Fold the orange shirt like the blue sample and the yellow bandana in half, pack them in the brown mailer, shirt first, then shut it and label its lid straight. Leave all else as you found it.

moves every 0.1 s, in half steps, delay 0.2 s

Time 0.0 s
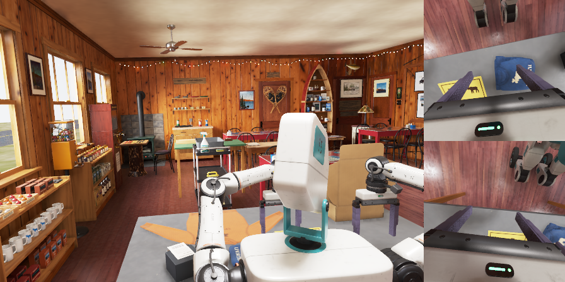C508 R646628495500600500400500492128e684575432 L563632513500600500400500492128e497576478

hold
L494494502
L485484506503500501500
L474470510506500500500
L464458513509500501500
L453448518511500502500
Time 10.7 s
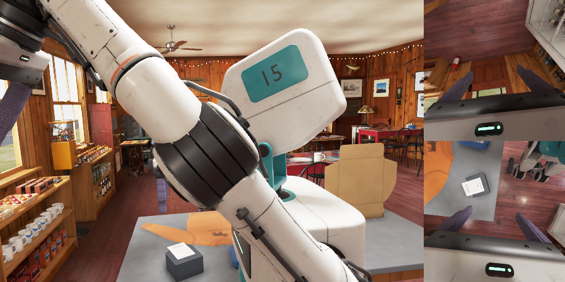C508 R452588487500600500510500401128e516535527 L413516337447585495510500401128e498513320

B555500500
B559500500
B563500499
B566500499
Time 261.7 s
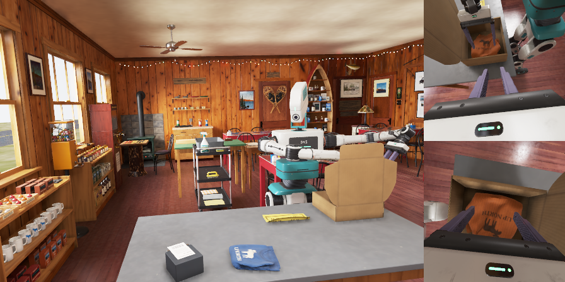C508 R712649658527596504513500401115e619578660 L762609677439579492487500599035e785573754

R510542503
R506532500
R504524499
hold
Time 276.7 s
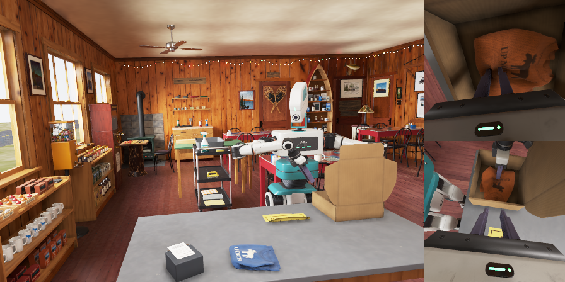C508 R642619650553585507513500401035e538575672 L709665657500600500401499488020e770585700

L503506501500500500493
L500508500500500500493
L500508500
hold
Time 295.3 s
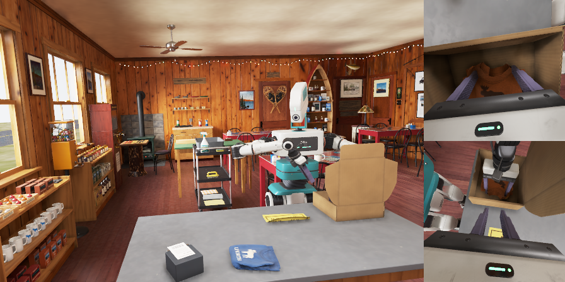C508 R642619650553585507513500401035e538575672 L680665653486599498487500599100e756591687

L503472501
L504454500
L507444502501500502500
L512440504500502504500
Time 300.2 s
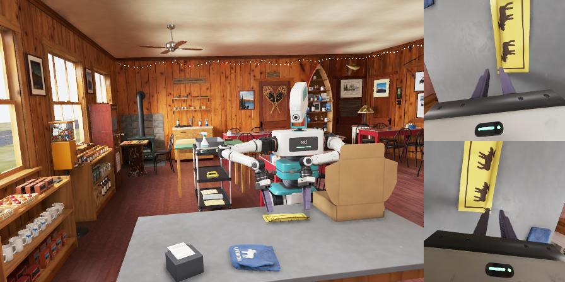C508 R575652620519593469512466407028e517579700 L627653626490593465488534593028e706582669

R500504500504500500500 L500504500504500500500
R500508500510500503500 L500508500509500501500
R499510498517500504500 L500512500516500503500
R500514500522502502500 L499514498520500503500
R500516500525502503500 L499514498522500502500
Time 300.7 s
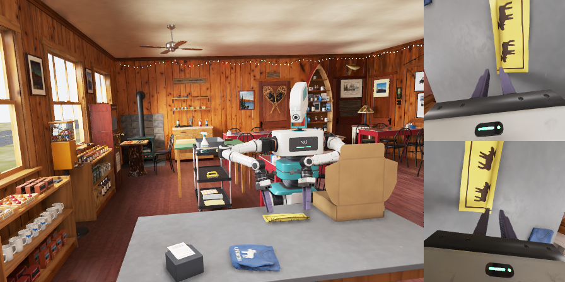C508 R575653620518594472513470406028e518579699 L627654626490594468488531594028e705583669

R499516503525500503500 L500518500520500503500
R499520503523500504500 L498524501519500504500
R501528502520500503500 L500532500516500503500
R500538500514500503500 L500536500511500500500
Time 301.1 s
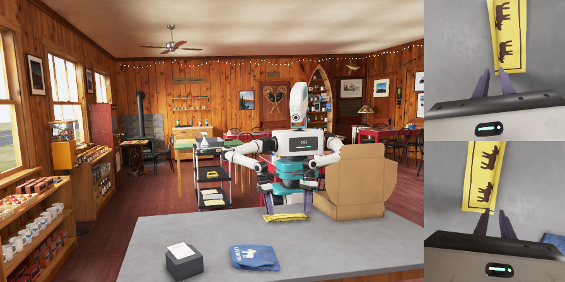C508 R575657621515598490513488402028e523581690 L627657625488598484487515598028e702585669

R500542500509500501500 L500536500506500500500
R498534501 L500530500
R499524498 L500522500
R500512500 L500512500
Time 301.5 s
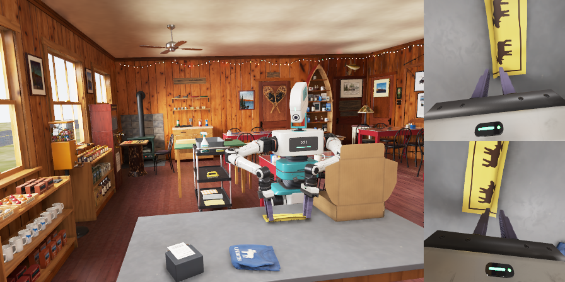C508 R575664621514599502513500401028e528584683 L627665626487599493487505599028e699590670

R500504500
hold
hold
R500500500 L500500500
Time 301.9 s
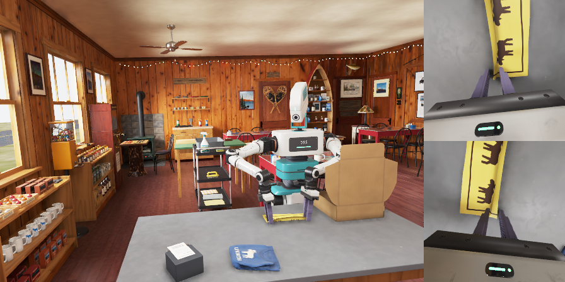C508 R575668621514599502513500401028e528585683 L627668625487599493487506599028e698591671

R500502500 L500502500
R500504500 L500504500
R500504500 L500504500
R500504500 L500506500
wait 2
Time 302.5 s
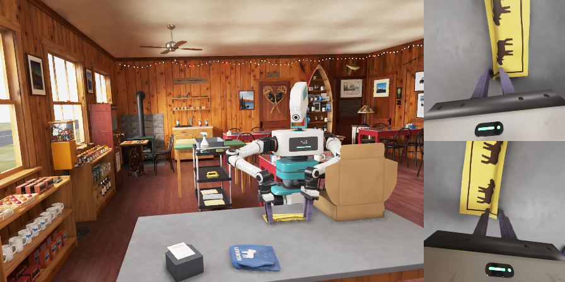C508 R575668621514599501513500401028e528585683 L627668625487599493487506599028e698591671

R501504502500500500472 L498506501500500500472
R500504506 L500504504
R499504509 L499504509
R498504511 L498504511
R497504510 L499504509
L501504504
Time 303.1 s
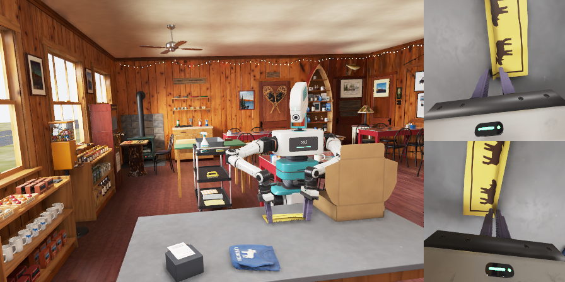C508 R575668622514599501513499401002e528585684 L627668626487599493487506599026e699591671

hold
L500504500
hold
hold
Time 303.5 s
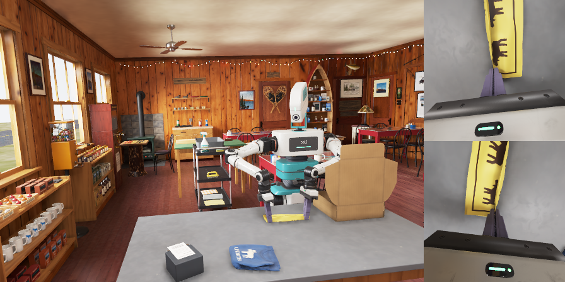C508 R575668623514599501513499401002e527585685 L627668628487599493487506599002e699591671

hold
R500496504 L501494502
R500484504498500501500 L500484506
R501466502 L499468509
R500456506496500500500 L499458513
R497450516493500498500 L497452520
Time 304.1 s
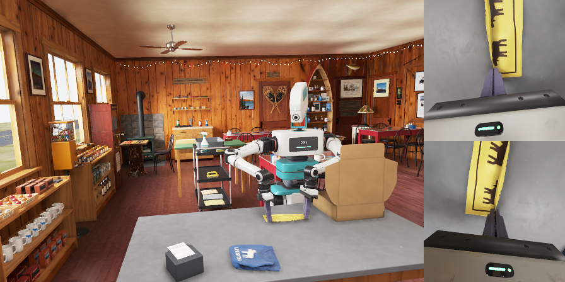C508 R575667623514599500513499401002e526584685 L627666628487599493487506599002e700591670

R497448525493500498500 L496448529498500501500
R496452534496500500500 L495452536496500500500
R495460543496500500500 L496460544496500500500
R494468552495500498500 L494470552496500500500
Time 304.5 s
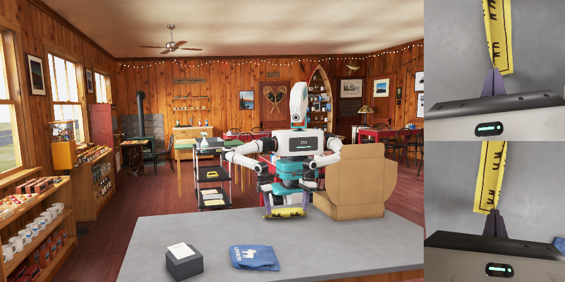C508 R574656627514599495513494401002e522581691 L626656633487599492487507599002e703586669

R493476556495500498500 L493476556497500499500
R492488559 L492486559497500499500
R491496561498500501500 L492494559497500499500
R491496561497500499500 L492498559497500499500
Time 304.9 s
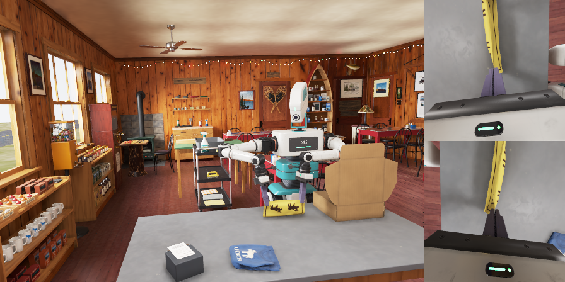C508 R573648637515598491512489401002e516578702 L625649644487598488487511599002e707582669

R492490559497500499500 L490492559497500499500
R495476549497500499500 L493476550496500500500
R495458536496500500500 L495458538496500500500
R496446523 L497446525497500499500
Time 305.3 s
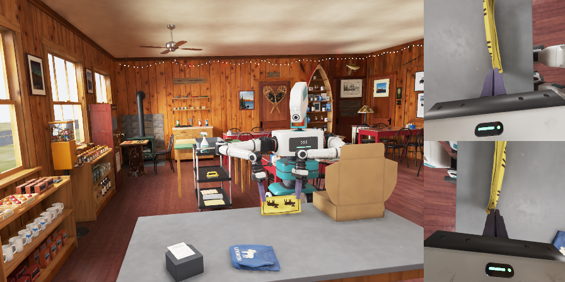C508 R571647651515598488512486402002e512575716 L623647657488598485487513598002e706580669

R499442513497498499500 L497442514497500499500
R501440502496498500500 L499440503495500498500
R502438493493500498500 L502438493493500498500
R503438486493500498500 L501438487494500500500
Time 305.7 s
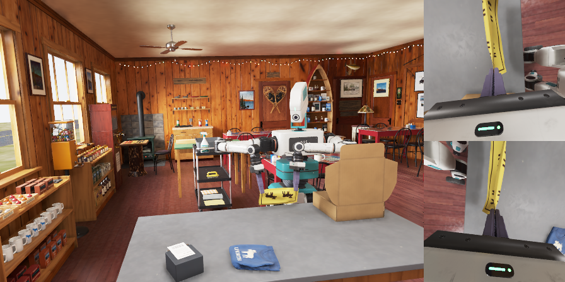C508 R570636657516598485513483402002e511573724 L622636663488598482487517598002e705574668

R506442483494500500500 L507440485493500498500
R521450483496500500500 L520448484493500498500
R538462488496500500500 L536460488496500500500
R553478493496500500500 L553478493496500500500
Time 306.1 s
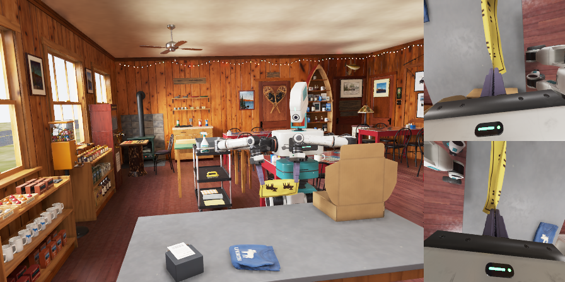C508 R571622654516597480513478403002e511573722 L623622661489597477487522597002e704566669

R561494498 L561492496
R562500500497500499500 L562500500
R562500500497500499500e519494448 L563502502499500498500
R564500499497500499500e521492443 L563502502e561512509
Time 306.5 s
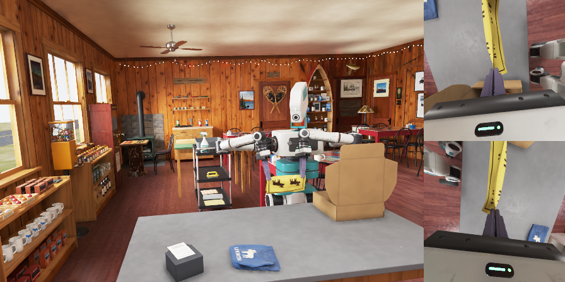C508 R582617652516596478513476404002e513573711 L633616659489596473487525596002e714563669

R565500501497500499500e528494438 L562500500497500499500
R563502502e529496440 L564500499
R562500500497500499500 L564500499
R562500500 L562502500499500498500
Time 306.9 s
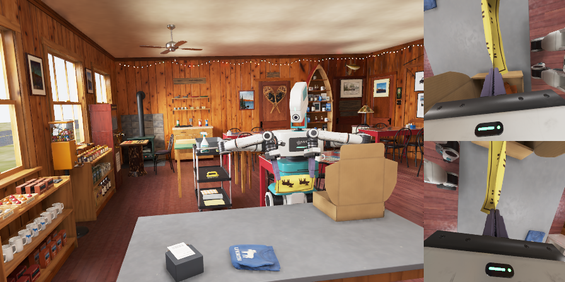C508 R596617652516596476512474404002e518572698 L647617659489595472487527596002e728565671

R562500500497500499500 L563502502
R562500500 L563500502497500499500
R565500501 L562498500
R564500499497500499500 L564500499
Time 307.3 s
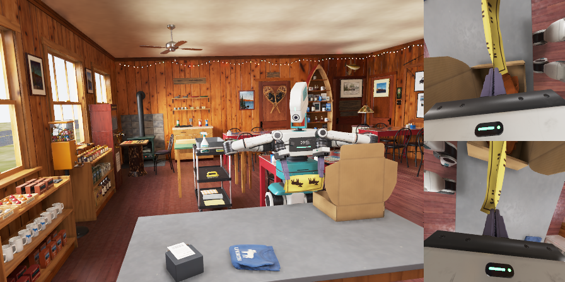C508 R610617652517595474512472405002e527571684 L661617659490595471488528595002e742567676

R562500500 L564502499499500498500
R562500500497500499500 L562500500497500499500
R562500500497500499500e559488458 L562500500
R562500500497498499500e563486463 L563500502
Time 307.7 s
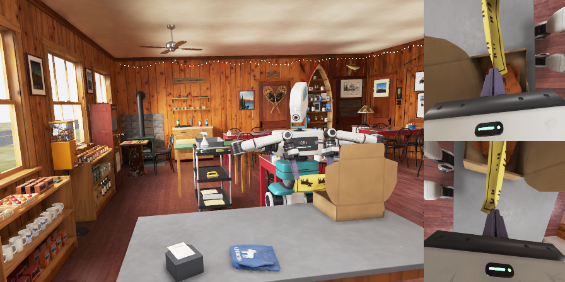C508 R624617652517595473512471405002e539569671 L675617659490595470488529595002e755569685

R564500499e562490466 L563500502497498499500
R563500502497500499500e565490469 L562500500
R563500502 L562500500
R562500500497500499500 L562500500499500498500
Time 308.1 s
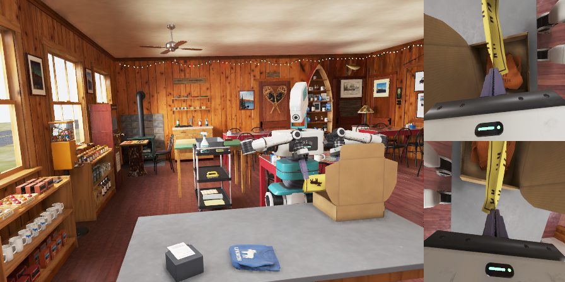C508 R638617652517595472513470405002e553567662 L689617659490594468488531594002e767571696

R562500500 L562500500497500499500
R562500500497500497500 L562500500
R564500499 L564500499497500499500
R562500500497500499500 L564500499497500499500
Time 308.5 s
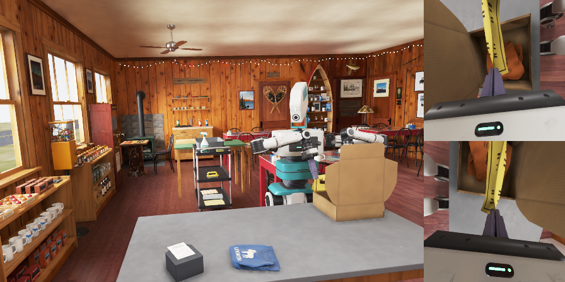C508 R652617653517594471512469406002e568565657 L703617659491594467488532594002e776573709

R560502494496498500500 L561502496496500500500
R552510478491498499500 L552510478491500499500
R539518462488500496500 L540516459489500498500
R523522448486500497500 L525522448486500497500
